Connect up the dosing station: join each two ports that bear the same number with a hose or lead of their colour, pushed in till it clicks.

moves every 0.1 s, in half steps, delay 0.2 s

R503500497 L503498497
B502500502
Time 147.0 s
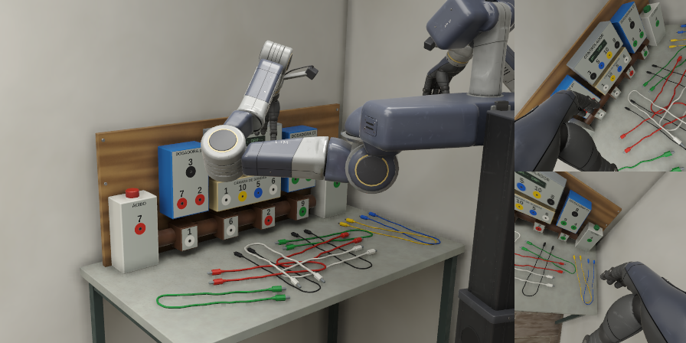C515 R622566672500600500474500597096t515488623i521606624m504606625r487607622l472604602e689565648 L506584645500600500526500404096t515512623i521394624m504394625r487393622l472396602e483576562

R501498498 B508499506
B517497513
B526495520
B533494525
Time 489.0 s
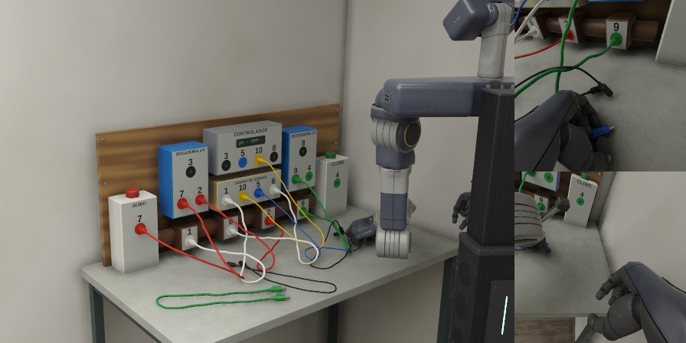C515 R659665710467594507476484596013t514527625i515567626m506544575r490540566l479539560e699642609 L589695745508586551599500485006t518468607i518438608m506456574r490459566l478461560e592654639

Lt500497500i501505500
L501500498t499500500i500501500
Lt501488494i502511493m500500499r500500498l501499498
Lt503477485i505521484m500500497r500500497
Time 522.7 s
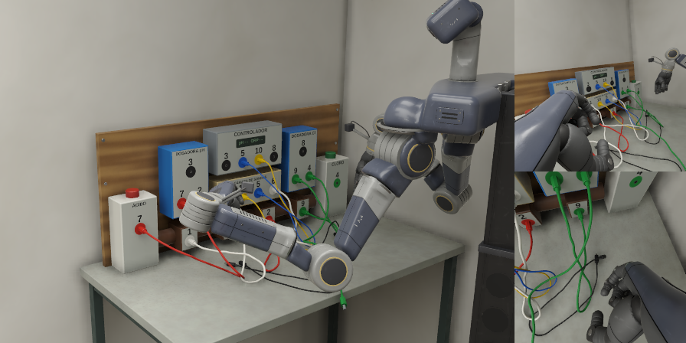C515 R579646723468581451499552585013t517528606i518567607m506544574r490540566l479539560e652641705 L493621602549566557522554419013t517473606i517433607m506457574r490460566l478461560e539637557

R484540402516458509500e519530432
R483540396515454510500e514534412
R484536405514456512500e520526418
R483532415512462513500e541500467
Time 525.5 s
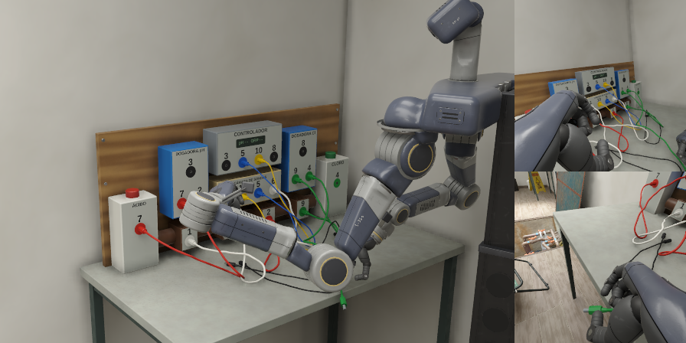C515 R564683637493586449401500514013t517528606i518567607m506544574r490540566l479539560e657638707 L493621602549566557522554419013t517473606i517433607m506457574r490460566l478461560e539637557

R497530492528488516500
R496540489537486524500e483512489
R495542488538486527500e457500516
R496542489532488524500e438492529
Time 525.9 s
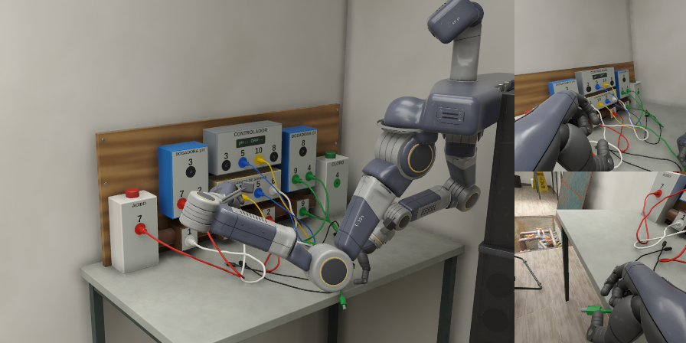C515 R563688636487592463401489507013t517528606i518567607m506544574r490540566l479539560e655641705 L493621602549566557522554419013t517473606i517433607m506457574r490460566l478461560e538637557

R495534496521494518500e452494519
R495526503511498512500e476498506
R495522506e487500502
R496520507e490500502
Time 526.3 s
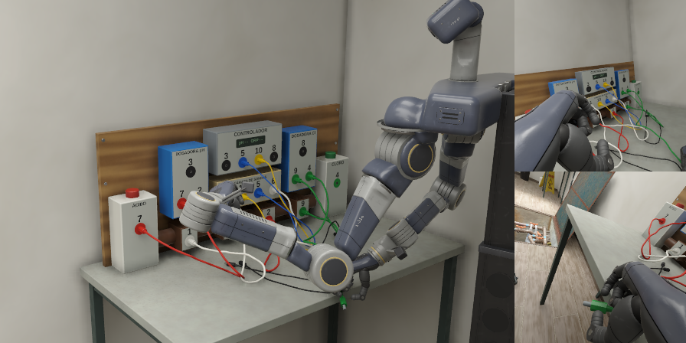C515 R561696635475595480404474496013t517528606i518567607m506544574r490540566l479539560e646639709 L493621602549566557522554419013t517473606i517433607m506457574r490460566l478461560e538637557

R496516507
R498512509
R499512507
Rm500500501r500501501
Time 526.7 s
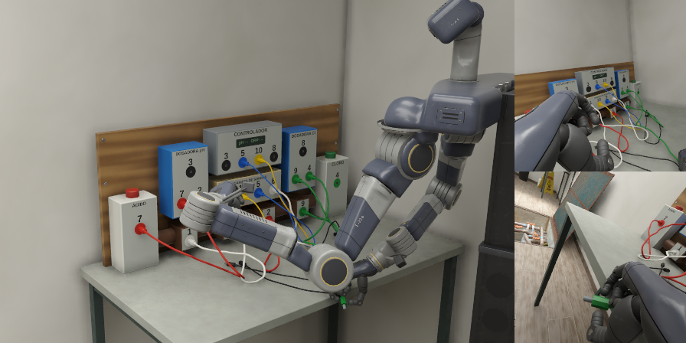C515 R560699636473594481404472495013t517528606i518567607m506544574r490540565l479539560e645639709 L493621601549566557522554419013t517473606i517433607m506457574r490460566l478461560e539637557

hold
Rr500501502
R499510507498500499500
Rr500500503
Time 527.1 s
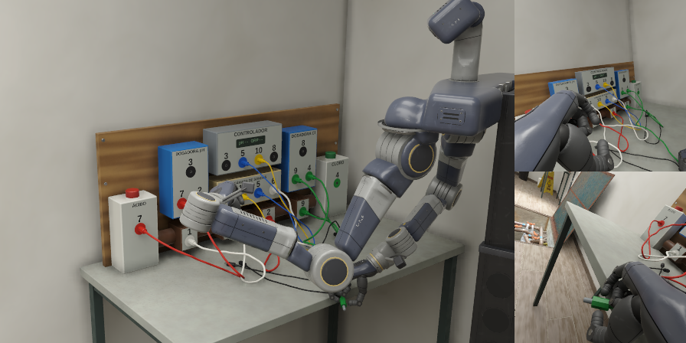C515 R559700636473595482404472495013t517528606i518567607m506544574r490540564l479539559e644640709 L493621601549566557522554419013t517473606i517433607m506457574r490460566l478461560e538637557

R501510508504502498500
R501510508511504499500r500500504
R499510510517506499500l501501500
R499508510518506500500t500501500i500499500e486508488
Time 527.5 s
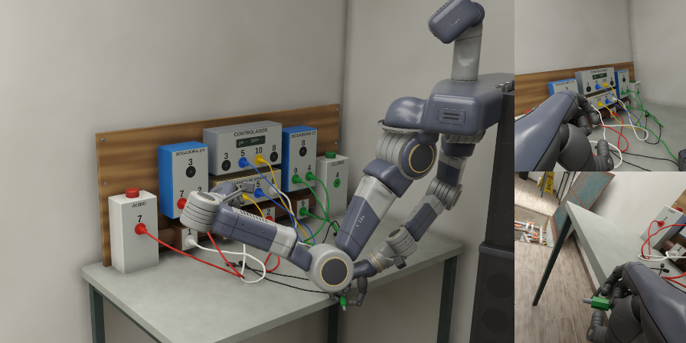C515 R560700636473595485404472495013t517528606i518567607m506544574r490540565l479539560e644640707 L493621601549566557522554419013t517473606i517433607m506457574r490460566l478461560e538637557

R499508510513504500500t500505500i500496500r500500501e485504495
Ri500496501l500499500
Ri500496501
Ri500495500
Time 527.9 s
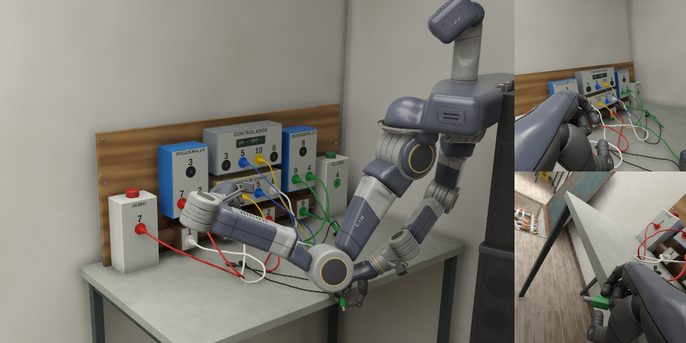C515 R559700637472596496404472494009t517530606i518565607m506544574r490540566l479540559e642642706 L493621601549566557522554419013t517473606i517433607m506457574r490460566l478461560e538637557

Rt500501500i500495500
Rt500502500i500499500
Rt501506497i502492496m500500499r500501500
Rt502518490i504481488m500500497r500501498l500500498
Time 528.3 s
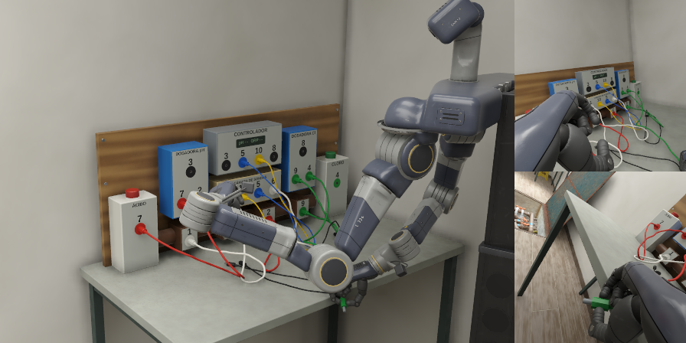C515 R559700637472596496404472494005t517532606i518561609m506543574r490540566l479539559e642642706 L493621601549566557522554419013t517473606i517433607m506457574r490460566l478461560e538637557

Rt504527481i506473479r500500497
Rt504528479i506473478m500500497r500500497l501500497
Rt504528479i506473478m500500497r500500497l501501497
Rm500500497
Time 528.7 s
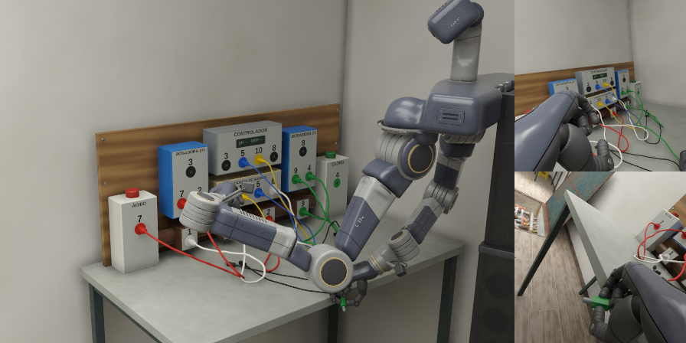C515 R559700638472596496404472495003t517534606i518560608m506544571r491540563l479539558e642642706 L493621601549566557522554419013t517473606i517433607m506457574r490460566l478461560e538637557

Rt505528479i507472478m500500497r500500497l500500498
Rm500500497l500500498
hold
R500502506t504528478i507471477m500500497r499501497l500501498
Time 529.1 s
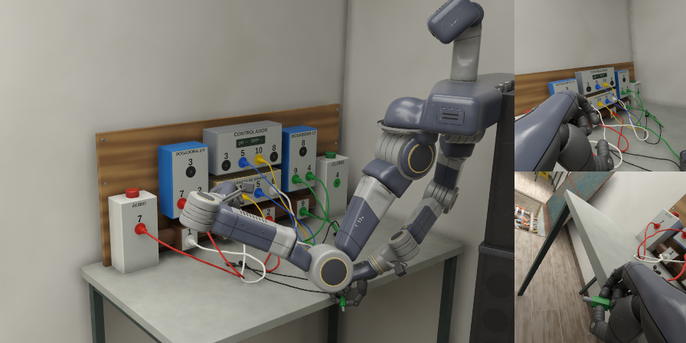C515 R559701638472596496404472494002t518535606i518560608m506544567r491541560l479539555e642642706 L493621601549566557522554419013t517473606i517433607m506457574r490460566l478461560e538637557

hold
hold
Rm500501498r500501498l500501499
hold
R500494506
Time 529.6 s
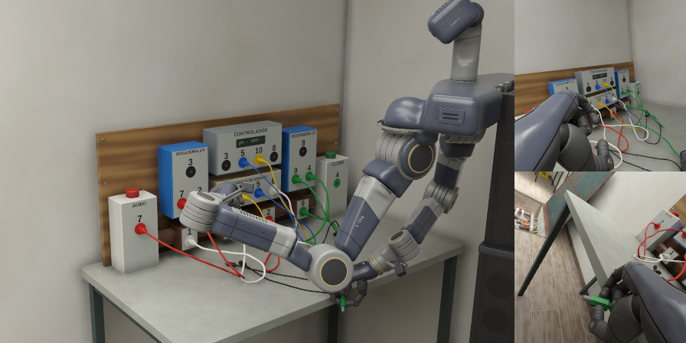C515 R559701638472596496404472494002t519535607i518560608m506544563r490542557l478541552e642642706 L493621602549566557522554419013t517473606i517433607m506457574r490460566l478461560e538637557

R500482506
R500462506
R500442506498502499500
R505432515498508496500t503525482i507473480r500501499l500501499
R511432530500516494500t502521485i506476484m500501498r500501498l500501498
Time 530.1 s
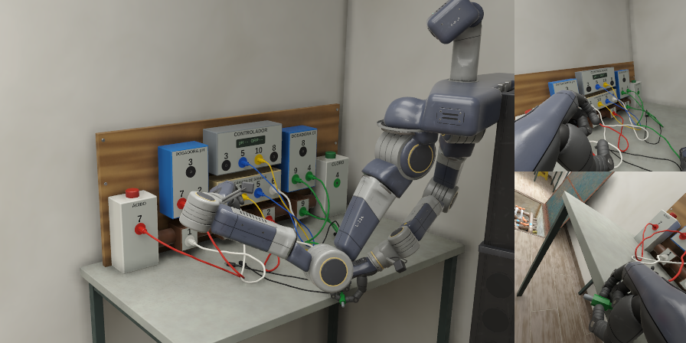C515 R559695639472596496404472495002t519536606i518560608m506545563r490542556l478541551e641640708 L493621602549566557522554419013t517473606i517433607m506457574r490460566l478461560e538637557

R513442556497530492500t501518489i504479488
R516454577495542490500t501516490i504481489r499501499
R520464593492548488500t502520487i505479486m500500501
R521470602490552487500t502523484i505476483r500501501l500500501
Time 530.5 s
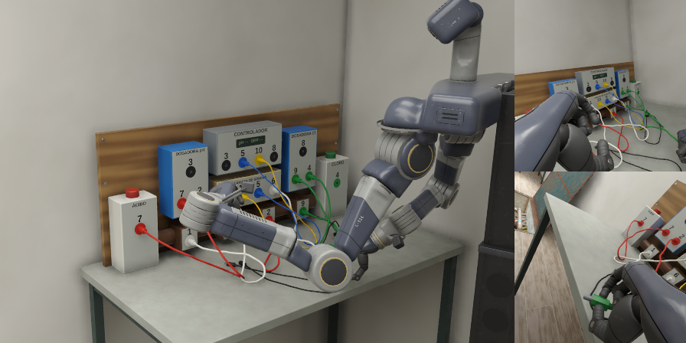C515 R561681647477597498403477512003t519535607i518560609m506546561r490543554l478542550e645638711 L493621601549566557522554419013t517473606i517433607m506457574r490460566l478461560e538637557

R521472608489554488500t503526481i506474480r500500501
R522472606488556490500t503528479i507473478e549498489
R522472606487556491500t503529477i507472476e547502479
R522472603487556491500
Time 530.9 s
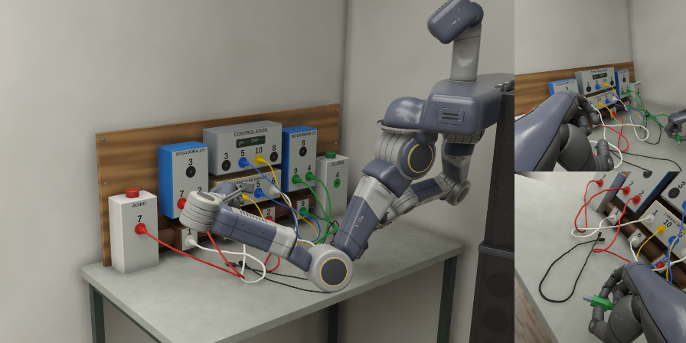C515 R565675670485599497414488550002t519535606i518559609m506546562r490543555l478542550e655636711 L493621602549566557522554419013t517473606i517433607m506457574r490460566l478461560e538637557

R522472606485556493500t504527479i507472478
R522472606485554495500t504527479
R524472607486554498500t503524482i506474481
R525472606486556498500t502521486i505478485m500500499r500501499l500500499
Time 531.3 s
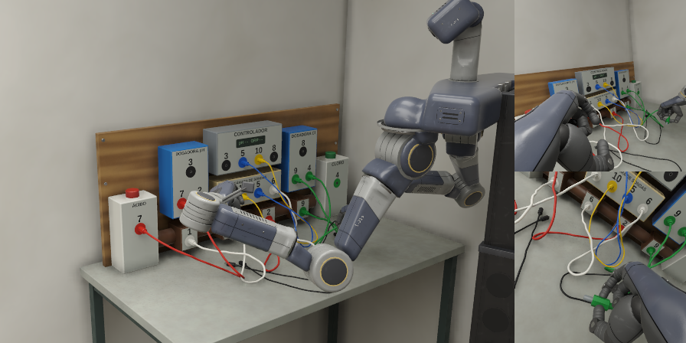C515 R570669693488599491442500582002t518535606i518560608m506546562r490543555l478542551e663638705 L493621602549566557522554419013t517473606i517433607m506457574r490460566l478461560e538637557

R525472606484556500500t502517489i504481488r500501498
R525472603485556503500i504482489r500501499
R525474606486556504500t501514491i503484491l501500500e472506505
R527476607489556507500t501515491m500500501r500500501l501500501e476494522
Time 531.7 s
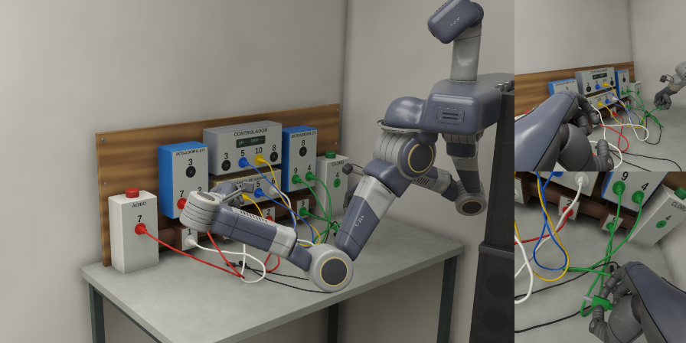C515 R575663716484598485480512597003t518535606i518559608m506546561r490544554l477542550e660642699 L493621602549566557522554419013t517473606i517433607m506457574r490460566l478461560e538637557

R527482610494556510500e485492524
R529490611498554511500e490492521
R529498614504552511500e493490518
R529504614508552512500t503518489i503482488e493490518
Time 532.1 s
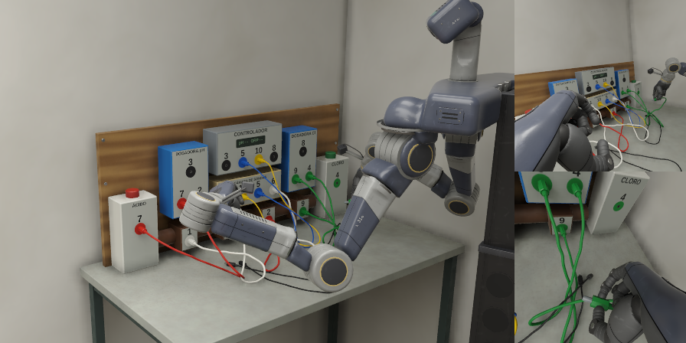C515 R580658739472595486521520596003t518534606i520559609m506545562r490544555l478542550e656641704 L493621602549566557522554419013t517473606i517433607m506457574r490460566l478461560e538637557

R527508616512552510500t503521487i503479486r500499500e490490521
R526510614513550509500t504524485i505477484e485486524
R523508612513548509500t504526482i506475482e480482530
R518508605513544506500t505528479i507473479e474478536
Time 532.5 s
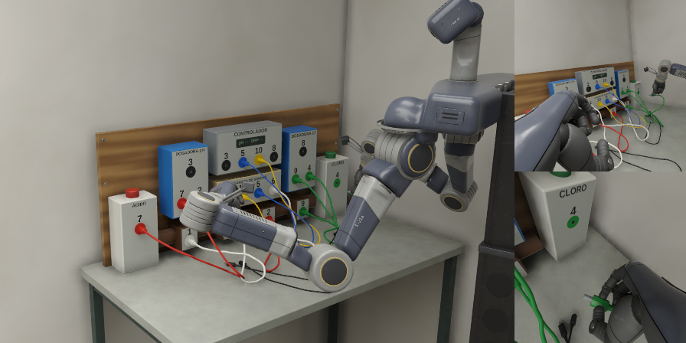C515 R585660765462592504554518582003t518534606i518559608m506546562r490543555l478542550e654638708 L493621602549566557522554419013t517473606i517433607m506457574r490460566l478461560e539637557

R504512593512534505500t504529478i507473478e469476539
R489512580509524502500e465472538
R478514563506512502500e463474534
R473512548504504501500e465476528
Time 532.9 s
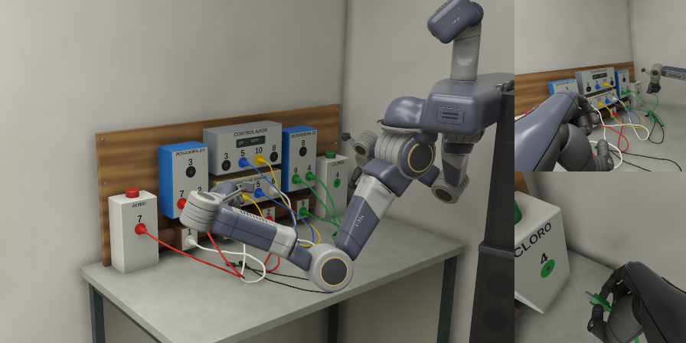C515 R587662788462590523575516564002t520536606i518559608m506546562r490543556l478542550e648633716 L493621602549566557522554419013t517473606i517433607m506457574r490460566l478461560e539637557

R477510530
R484504518
R494502508t502527480
Rt501523484i506475482r500501499
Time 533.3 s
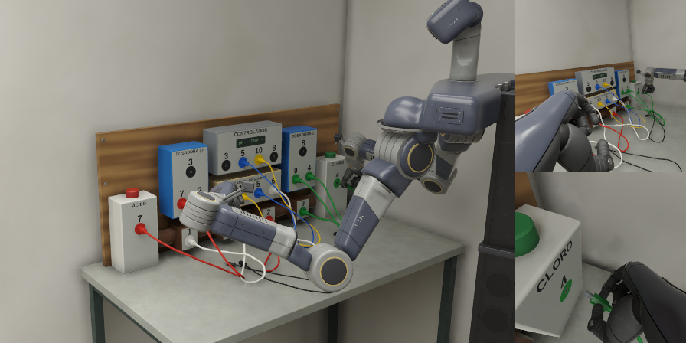C515 R582665797462589526577515561001t520536606i518559608m506546562r490543556l478542550e642629721 L493621602549566557522554419013t517473606i517433607m506457574r490460566l478461560e539637557

Rt500519487i505479486m500501498r500501498l500501499
Rt500516491i504482490
Rt499513492i503485491m500500499r499500499
Rt499514492m500499501r500500501l501499501
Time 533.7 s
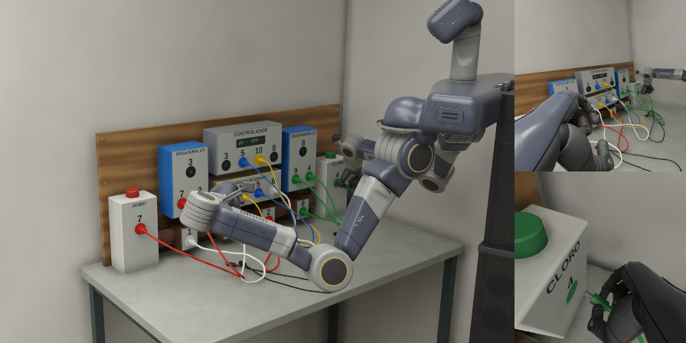C515 R581665798462589526577515562002t520535606i518559608m506546561r490544554l478543550e642629721 L493621602549566557522554419013t517473606i517433607m506457574r490460566l478461560e539637557

hold
hold
hold
hold
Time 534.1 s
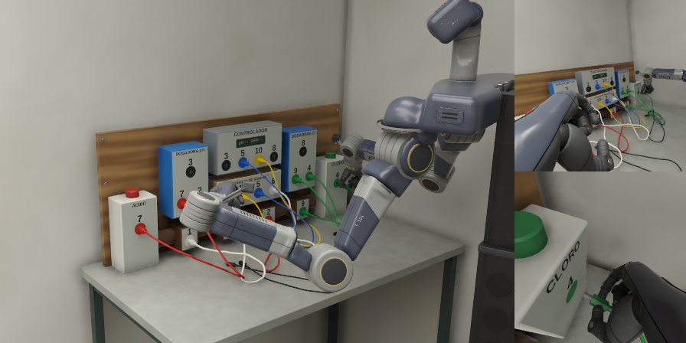C515 R581665798462589526577515562003t519534606i519559609m506545561r490544555l478542550e642629721 L493621602549566557522554419013t517473606i517433607m506457574r490460566l478461560e539637557

R499498502491498492500
R495496506482498487500
R492494509479498485500t501516491i502483490m500500501
R492494509482498484500t501515492i502485491
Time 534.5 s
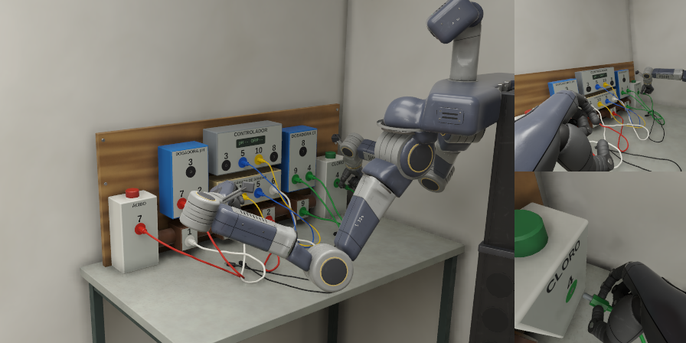C515 R581665798465591522577515562003t519534606i519559609m506545561r490544555l478542550e638626724 L493621602549566557522554419013t517473606i517433607m506457574r490460566l478461560e539637557

R495494506489498491500
R498496506
R499498504
R499498504
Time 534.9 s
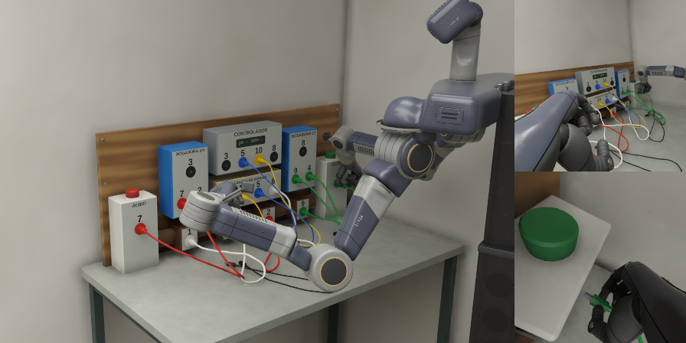C515 R580664800473596511578515561003t519534606i518559609m506545562r490544555l478542550e633620727 L493621602549566557522554419013t517473606i517433607m506457574r490460566l478461560e539637557

R496498505
R496500505
R496500505
R495498506
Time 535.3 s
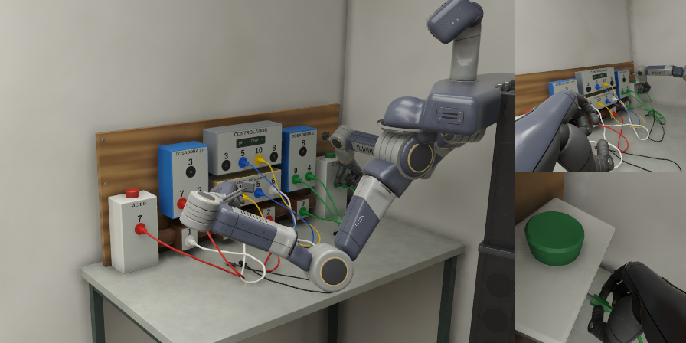C515 R579664801473596511578515561003t519534606i518559609m506545562r490544555l478542550e631619728 L493621602549566557522554419013t517473606i517433607m506457574r490460566l478461560e539637557

R495498509
R495498509t501518490i504482489
Rt502521487i505480486
R495498506t503523485i505477484
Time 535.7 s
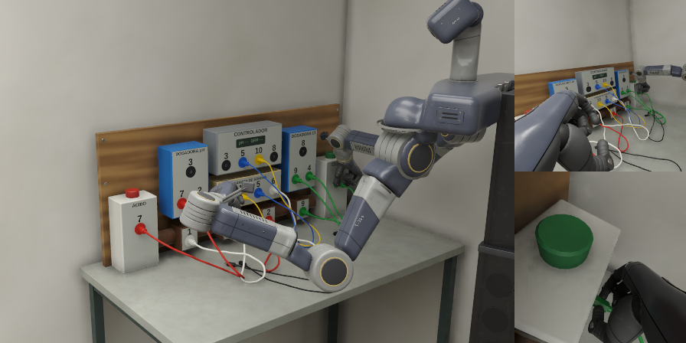C515 R578665802473596511578515561003t518534606i518559609m506545562r490544555l478542550e629618728 L493621601549566557522554419013t517473606i517433607m506457574r490460566l478461560e539637557

Rt504526482i506475481
Rt505528480i507473479
Rt505529478i507473477
R494496508500500500500
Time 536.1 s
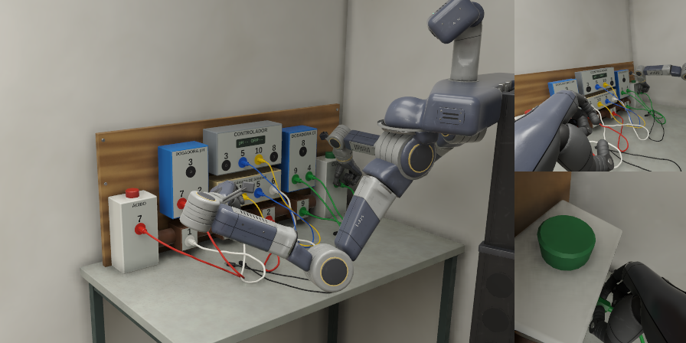C515 R578665802473596511578515560002t518535606i518559608m506545562r490544555l478542550e629618728 L493621602549566557522554419013t517473606i517433607m506457574r490460566l478461560e538637557

R490496512500502500500t505528479i507472477
R487496515500504500500
R485494514
R484494515502502501500
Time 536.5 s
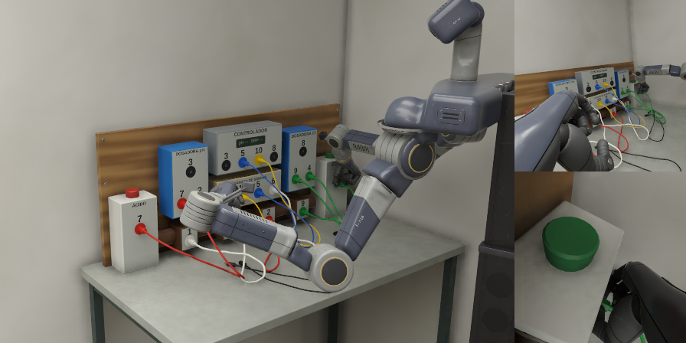C515 R577665803474596510579515559002t517536606i518559608m506545562r490544555l478542550e627616729 L493621601549566557522554419013t517473606i517433607m506457574r490460566l478461560e538637557

R482496518502502501500
R479496522502502501500
R477494520
hold
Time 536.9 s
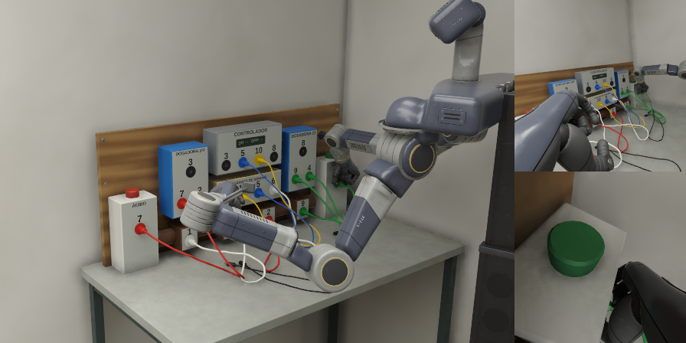C515 R576665804474596511581515556001t515537605i518560608m506545562r490544555l478542550e623614729 L493621601549566557522554419013t517473606i517433607m506457574r490460566l478461560e538637557

Rt508526481
hold
R481494516
hold
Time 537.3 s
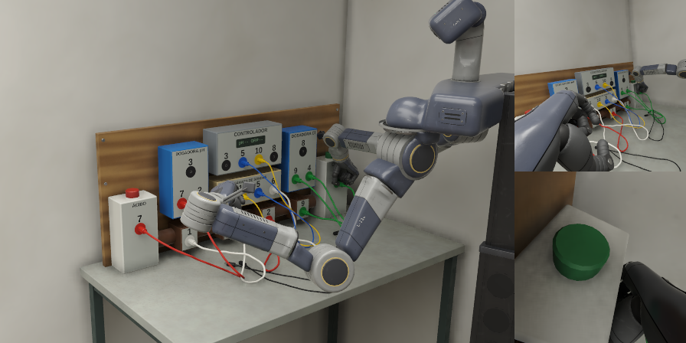C515 R576665805474596511582515555000t512538604i518560608m506545562r490544555l478542550e623614729 L493621601549566557522554419013t517473606i517433607m506457574r490460566l478461560e538637557

Rt509524483i507472479
R488496508t505513493i503484492
R492496503t500499500i500499500
R496496502t500498500i500501500
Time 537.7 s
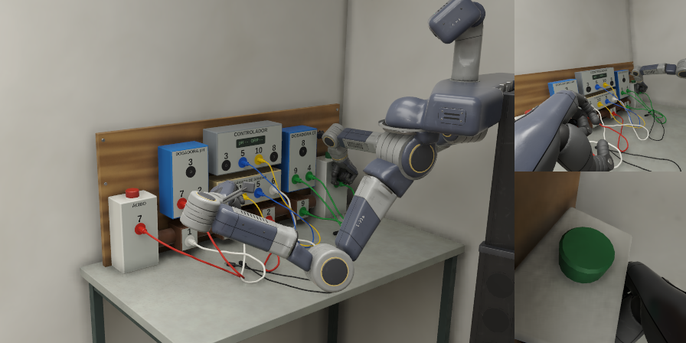C515 R575665805474596511582515555001t512537604i518560608m506545562r490544555l478542550e622613730 L493621601549566557522554419013t517473606i517433607m506457574r490460566l478461560e538637557

R500498497500498500500t500497500i499502499
R502498494t500496501i500502499
Rt501493502i499504499m500499503r500498502l500499502
R504496495t503494501i499504499m500499506r500499504l500499503
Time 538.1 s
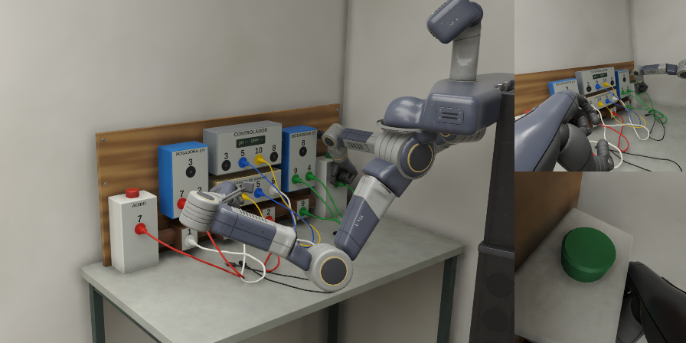C515 R575664805474596511581515556006t511534604i518564608m506545562r490544555l478542550e623614729 L493621602549566557523554419013t517473606i517433607m506457574r490460566l478461560e538637557

Rt504496501r500498507l501498506
R508494494t504498501i500501500m500500506r500498505l500499503
R513484488i500499500m500500506r500500502
R526476470t502499500m500499505r500500502l500500502e538514498
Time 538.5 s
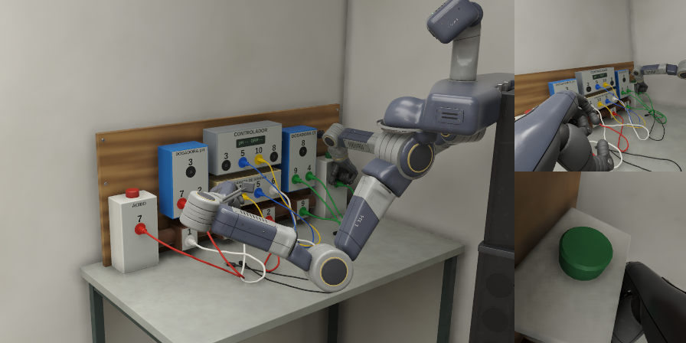C515 R575664805474596511581515556013t515528606i517568608m506544569r490541562l478540556e625615729 L493621602549566557522554419013t517473606i517433607m506457574r490460566l478461560e539637557

R543470447e562528492
R560470427
R573476412m500500501r500500502l500500502
R567484418
